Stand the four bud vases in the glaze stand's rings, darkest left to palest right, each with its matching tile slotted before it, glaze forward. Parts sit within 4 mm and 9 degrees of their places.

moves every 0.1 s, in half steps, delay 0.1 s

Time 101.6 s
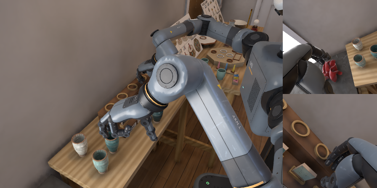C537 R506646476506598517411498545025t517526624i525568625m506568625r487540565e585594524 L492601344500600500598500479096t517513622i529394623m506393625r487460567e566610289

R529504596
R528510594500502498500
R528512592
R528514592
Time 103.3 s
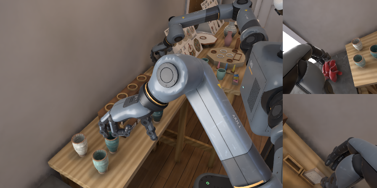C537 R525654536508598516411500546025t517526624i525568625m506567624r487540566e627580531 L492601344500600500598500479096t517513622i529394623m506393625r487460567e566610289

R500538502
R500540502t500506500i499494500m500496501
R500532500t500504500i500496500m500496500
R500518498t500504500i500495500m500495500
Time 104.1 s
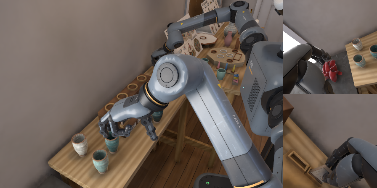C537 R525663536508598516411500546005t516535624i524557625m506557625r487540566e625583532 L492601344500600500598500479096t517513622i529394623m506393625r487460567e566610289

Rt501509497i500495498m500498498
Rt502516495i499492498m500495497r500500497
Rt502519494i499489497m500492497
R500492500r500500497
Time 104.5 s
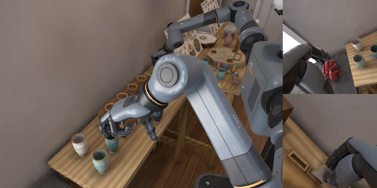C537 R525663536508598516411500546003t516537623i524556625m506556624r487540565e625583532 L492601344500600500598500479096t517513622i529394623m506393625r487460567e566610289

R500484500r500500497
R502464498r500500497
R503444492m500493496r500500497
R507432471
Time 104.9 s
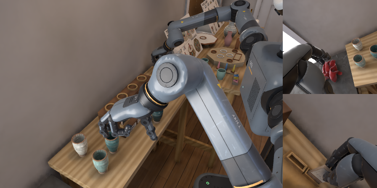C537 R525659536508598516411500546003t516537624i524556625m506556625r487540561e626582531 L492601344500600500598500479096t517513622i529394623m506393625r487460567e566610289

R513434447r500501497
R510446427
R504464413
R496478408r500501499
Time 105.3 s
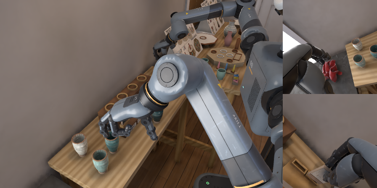C537 R527644523508598516411499546003t516537624i524556625m506556624r487541558e629578530 L492601344500600500598500479096t517513622i529394623m506393625r487460567e566610289

R488486407
R482494407
R476500408e422530505
R468508411
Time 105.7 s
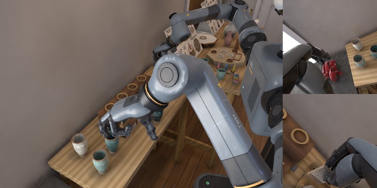C537 R525642505508598516411499546003t516537624i524556625m506556624r487542557e620582532 L492601344500600500598500479096t517513622i529394623m506393625r487460567e566610289

R460514417498500500500
R462530433
R470540453
R482538476
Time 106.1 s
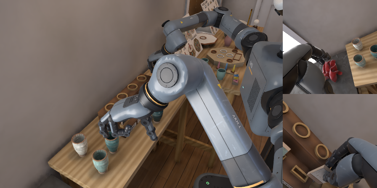C537 R516647486508598515411500546003t516537624i524556625m506556624r487542557e598592530 L492601344500600500598500479096t517513622i529394623m506393625r487460567e566610289

R493528491
R500514498
R500504500
hold
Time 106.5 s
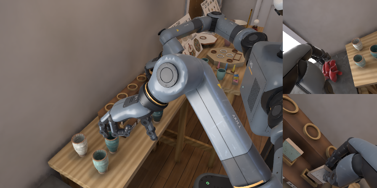C537 R514652484508599515411500546003t516537624i524556625m506556624r487542557e596594529 L492601344500600500598500479096t517513622i529394623m506393625r487460567e566610289

R500500500
hold
R502502500500504504500
R500504498501510508500
R500506498
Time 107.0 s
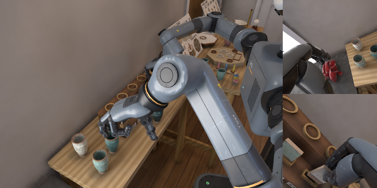C537 R514652484506599515412498548003t516537624i524556625m506556624r487542557e595595529 L492601344500600500598500479096t517513622i529394623m506393625r487460567e566610289

R500508500500502502500
R500510500
R502510500t504518494r500501499
R502508500
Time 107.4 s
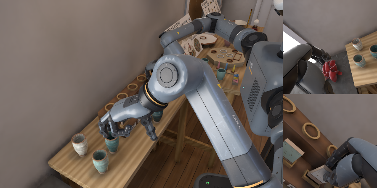C537 R514654483505599515413496550003t516537624i524556625m506556624r487542557e595595529 L492601344500600500598500479096t517513622i529394623m506393625r487460567e566610289

R500508500
R500510500
R500510500
R500510498
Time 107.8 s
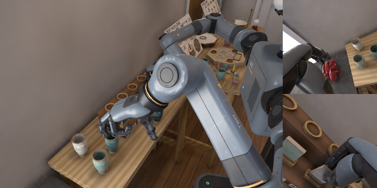C537 R514656484505599515413496550003t517537624i524556625m506556624r486543556e595596529 L492601344500600500598500479096t517513622i529394623m506393625r487460567e566610289

R500508500
R500504500
hold
hold
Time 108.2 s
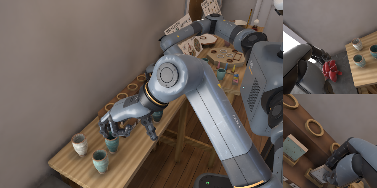C537 R514657483505599515413496550003t517537624i524556625m506556624r486543556e595597529 L492601344500600500598500479096t517513622i529394623m506393625r487460567e566610289

Rt502513496i499492497m500495498 L489516511500502500500t500497501i500502501m500503500
Rt501505499i500497499m500498499 L478536522500504500500t500495501i500504501m500505500
Rt500499500i500501500m500501500 L463556531500504500500t500495501m500505500
R500500500t500499500i500501500m500501500 L453572540500506500500t500496501i499506500m500505500
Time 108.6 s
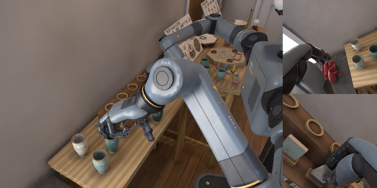C537 R514657483504599515413496550004t516536624i524556625m506556624r486543556e595597529 L490605346500600500597500477096t517510623i529396624m506396625r487460567e565610289

R500498500t500498500i500502500m500502500 L450578545500508502500t500497501i500501500m500501500
R500490500t500498500i500502500m500502500 L452578546500508502500t500492502i500503501m500502501r500500499
R500470500t500495500i501506500m500505500r500499502 L452578546500506502500t500498500i500502500m500502500r500500499
R505452506t501491499i501510499m500511500r500499505 L452578546502506502500t500497501i500504501m500503500
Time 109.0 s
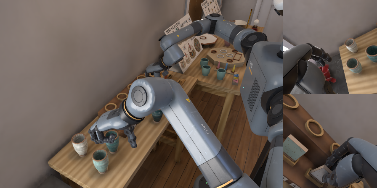C537 R514656483505599515413496550009t516533624i525559625m506559625r486543556e595595529 L478623357501600499596499472086t517503625i528401625m506400625r487460566e559617294

R516438527t501487499i501514499m500515500r500499505 L452578546502508502500t500492501i500505501m500505500r500500498
R533432553t500484500i502516500m500517500r500499505 L452578544500508502500t500486501i500507501m500507500r500500497
R545440572t500483500i502517500m500517500r500499505 L458572542500506502500t500489501i500505500m500505500r500500497
R549456582i501511500m500510500r500499505 L463562537500506502500t500509498i500495499m500497500r500500502
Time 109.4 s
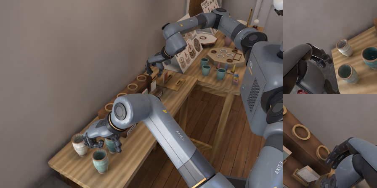C537 R519642491504599515413496550043t517518624i526577625m506577625r487541562e609586532 L467641367501600500594499467068t517493626i528408626m506407625r487460564e553624302

R552466588m500505500 L470546529
R554470588 L480532518500502502500r500500503
R554474588 L491516509
R554476588
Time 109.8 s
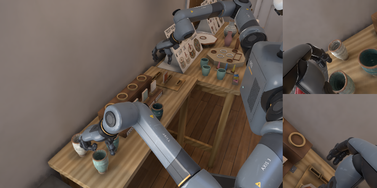C537 R531635511504599515413496550059t517509624i527585625m506585625r487541566e634574528 L461650373500600500593500464084t517503624i528402625m506403625r487460566e550627306

R554478590 L500500500
R554478590e574466455
R550480584
R543482572
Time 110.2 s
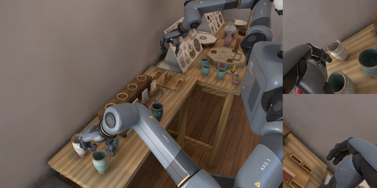C537 R541631528505599515413497550059t517509624i527585625m506585625r487541567e647566520 L461650372500600500593500464085t517504624i528402625m506403625r487460567e550627306

R533488555
R521492538
R510496519
hold
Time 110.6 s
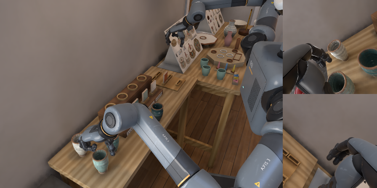C537 R549628541505599515413497550059t517509624i527585625m506585625r487541567e655564514 L461650373500600500593500464085t517504624i528402625m506403625r487460567e550627306

hold
hold
L500526498t500495500i500504500m500505500
L498550498t500489500i499510500m500511500
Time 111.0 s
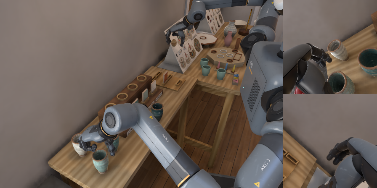C537 R549628541505599515414497550059t517509624i527585625m506585625r487541567e655564514 L461650372500600500593500464084t517504624i528403625m506403625r487460567e550627306

L498552498t500489500i499510500m500511500
L500540500t500489500i499509500m500512500
L500526500t500489500i499510500m500512500
L500512500t500490500i499510500m500512500
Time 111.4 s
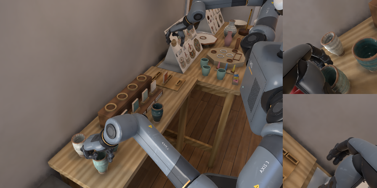C537 R549628541505599515414497550059t517509624i527585625m506585625r487541567e655564514 L461661372500600500593500464054t517488624i527417625m506420625r487460567e552632307

Lt500501500i499510500
Lt500500499i500501499m500502499
Lt500492499i500501499m500504498r500500498
Lt501483498i500502499m500505498r500500497
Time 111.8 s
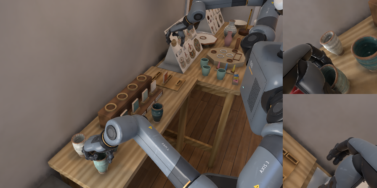C537 R549628541505599515414497550059t517509624i527585625m506585625r487541567e655564514 L461662372500600500593500464049t517488623i526422625m506423625r487460566e552632307

L500492500t501482498i500505499m500507498r500500497
L500480500t501482498i499508499m500511498r500500497
L500456502500502500500i499509499r500500497
L503432508r500500497
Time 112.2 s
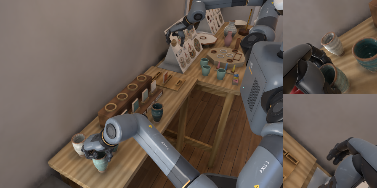C537 R549628541505599515414497550059t517509624i527585625m506585625r487541567e655564514 L461659372500600500593500464047t517486623i526422624m506423625r487460563e552631307

L506410520500504500500r500500497
L509400535502506500500
L513406557500508500500r500499497
L519420575500508500500
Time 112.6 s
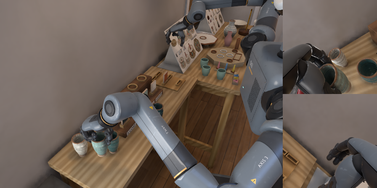C537 R549628541505599515414497550059t517509624i527585625m506585625r487541567e655564514 L463637380500600500592500460046t517486624i526423624m506423625r487459559e545624310

L522436586500510500500
L524448594500512500500r500499499
L527460600500512500500
L527472604502512500500
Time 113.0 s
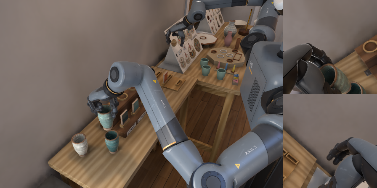C537 R549628541505599515414497550059t517509624i527585625m506585625r487541567e655564514 L467626398500600500588500453046t517486624i526423624m506423625r487458557e538620319

L528482606502512500500
L528486608500512500500
L528490608500512500500
L528494608502512500500
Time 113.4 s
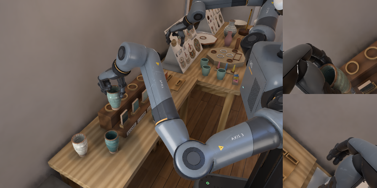C537 R549628541505599515414497550059t517509624i527585625m506585625r487541567e655564514 L474623421500600500584500446046t517486624i526423624m506423625r487458557e531618334

L528496608502512500500
L530498606500512500500
L530500606500514502500
L528502608502514502500e497480575
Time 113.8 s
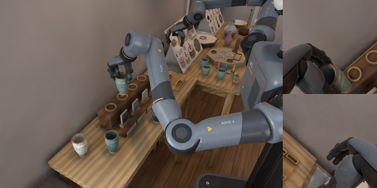C537 R549628541505599515414497550059t517509624i527585625m506585625r487541567e655564514 L481623448500600500577499437046t517486624i526423624m506423625r487458557e527614355

L528508606502512500500e502480572
L529516602502512500500
L524528588502510502500
L518538569502508502500
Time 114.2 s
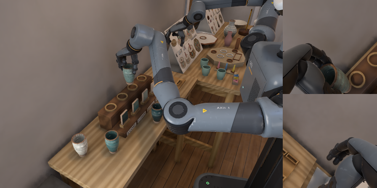C537 R549628541505599515414497550059t517509624i527585625m506585625r487541567e655564514 L486625468501600500572500431046t517486624i526423624m506423625r487458557e528611368

L512538539
L503532514
L500518502
hold
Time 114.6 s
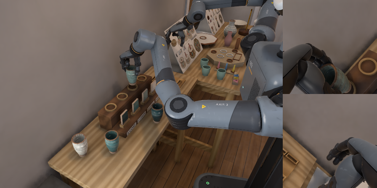C537 R549628541505599515414497550059t517509624i527585625m506585625r487541567e655564514 L488633476500600500570500429046t517486624i526423624m506423625r487458557e530613375

L500500498500502500500
L500498498
hold
hold
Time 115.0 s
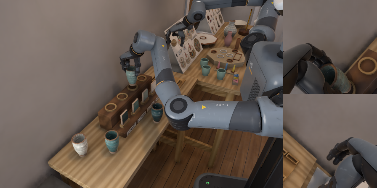C537 R549628541505599515414497550059t517509624i527585625m506585625r487541567e655564514 L488633476500600500570500428046t517486624i526423624m506423625r487458557e530613375

hold
L502500498498500500500
L502504496496500502500t502482497i500507499r500499500
L499506494496500502500
L500508496
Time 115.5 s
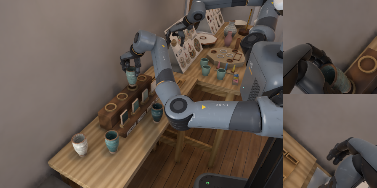C537 R549628541505599515414497550059t517509624i527585625m506585625r487541567e655564514 L488634475499600498570499428046t517486624i526423624m506423625r486457557e530614375

L500510498
L502510500
L502510500
L500508500
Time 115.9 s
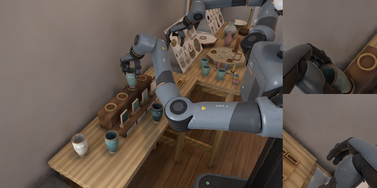C537 R549628541505599515414497550059t517509624i527585625m506585625r487541567e655564514 L488637475499600498570499428046t517486623i526423624m506423625r486457557e530615374

L500508500
hold
hold
hold
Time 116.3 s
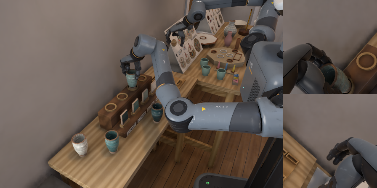C537 R549628541505599515414497550059t517509624i527585625m506585625r487541567e655564514 L488638475499600498570500428047t517487624i526422625m506423625r486457557e530615374

L500502498t501488499i500505500m500507498
Lt500497500i500501500m500502500
Lt500501500i500499500m500499500
L500502500t500501500i500499500m500499500
L500500500t500502500i500498500m500498500
L500490500t500502500i500498500m500498500
L500472500t500506500i501494500m500492500r500501502
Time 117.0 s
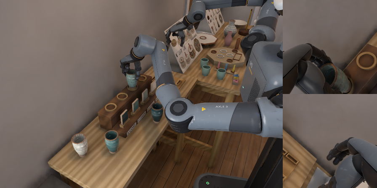C537 R549628541505599515414497550059t517509624i527585625m506585625r487541567e655564514 L488637475499600498570499428052t517489624i527420625m506421625r486457557e530615374

L498458496t500510500i501489500m500488500r500502506
L486458473500496500500t500514500i501485500m500484500r500503507
L469470447500492500500i501488500r500501506
L455492428500490500500m500494499r500500504
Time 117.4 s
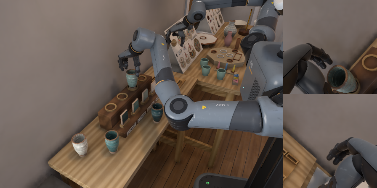C537 R549628542505599515414497550059t517509624i527585625m506585625r487541567e655564514 L485629469499600498572500430082t517503624i528405625m506404625r487460564e529612371

L451512418500490500500e490512439
L448522414500490500500e494514432
L448524414500490500500r500500501
L450524416500490500500
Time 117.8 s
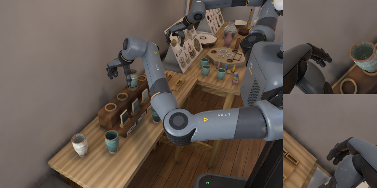C537 R549628541505599515413497550059t517509624i527585625m506585625r487541567e655564514 L475633453499600499576500435085t517505624i528403625m506403624r487459566e527615361

L450524416500488500500
L448524416500488500500
L448522416500490498500
L450524416500490498500
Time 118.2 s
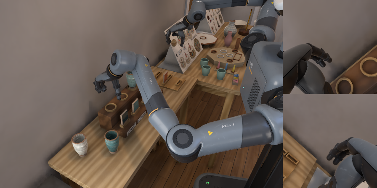C537 R549628541505599515414497550059t517509624i527585625m506585625r487541567e655564514 L463638435499600499582500442085t517505624i528403625m506403624r487459567e528619349

L450524416502488500500
L450524416500488500500
L450522416500490500500e509500461
L450524414500490500500e509498463
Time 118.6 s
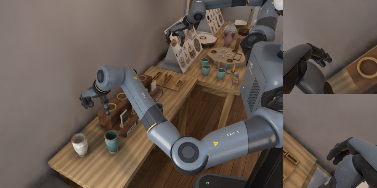C537 R549628541505599515414497550059t517509624i527585625m506585625r487541567e655564514 L451644414500600500587500450085t517505624i528403625m506403624r487459567e530621337

L450524416500490500500e507500471
L455522424500490500500e508500477
L460520433500490500500
L469514451
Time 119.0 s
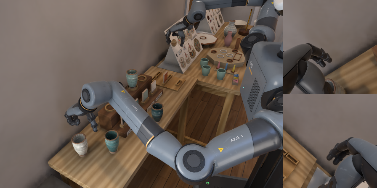C537 R549628541505599515414497550059t517509624i527585625m506585625r487541567e655564514 L440648397500600500590500457085t517505624i528403625m506403624r487459567e532620332

L481510466500496502500
L490504483
hold
hold
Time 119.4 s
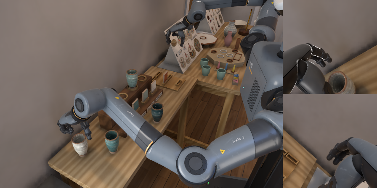C537 R549628541505599515414497550059t517509624i527585625m506585625r487541567e655564514 L437650392500600500591500458085t517505624i528403625m506403624r487459567e532621331

hold
hold
L500526500t500497500i500503500m500503500
L500550498t500491500i499508500m500509500
